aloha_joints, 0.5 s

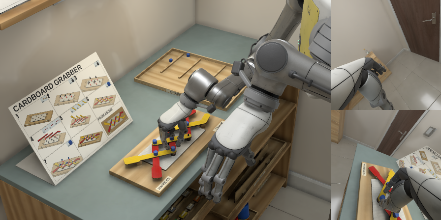R joints 12 28 -53 112 4 -65 38, 492 -77 68, 1 0 -100, 89 45 1, 9, tips 16 32 135, 17 69 136, 7 47 73, -11 45 65. L joints 120 137 -102 137 -108 91 -111, 325 507 480, 0 -1 -100, -64 -76 1, 104, tips 9 10 133, 25 -112 135, 6 -113 135, -11 -113 131. Torso joints 913. Base. Camera 345 1254 1159, 10 -81 -58, -99 -10 -4
[2.087, 2.388, -1.775, 2.389, -1.879, 1.597, -1.940, 1.00, 0.009, 0.010, 0.133, 0.025, -0.112, 0.135, 0.006, -0.113, 0.135, -0.011, -0.113, 0.131, 0.214, 0.487, -0.934, 1.963, 0.070, -1.131, 0.663, 0.09, 0.016, 0.032, 0.135, 0.017, 0.069, 0.136, 0.007, 0.047, 0.073, -0.011, 0.045, 0.065, 0.913, 0.000, 0.000, 0.000]

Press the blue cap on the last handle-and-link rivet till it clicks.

[2.087, 2.390, -1.774, 2.390, -1.878, 1.597, -1.941, 1.00, 0.009, 0.010, 0.133, 0.025, -0.112, 0.135, 0.006, -0.113, 0.135, -0.011, -0.113, 0.131, 0.267, 0.480, -0.936, 1.926, 0.111, -1.133, 0.670, 0.11, 0.015, 0.031, 0.135, 0.016, 0.071, 0.136, 0.006, 0.047, 0.080, -0.011, 0.043, 0.071, 0.913, 0.000, 0.000, 0.000]
